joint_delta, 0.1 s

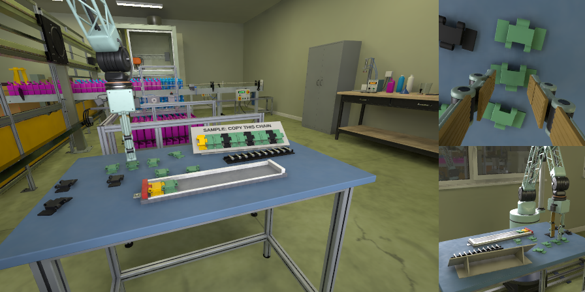R joints 17 30 113 -1 38 67, 681 -201 60, -1 -1 -100, 99 11 -1, 52. Torso joints 27. Camera -152 -304 324, 91 -29 -31, -31 -95 -3

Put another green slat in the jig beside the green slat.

R503498505510490489500
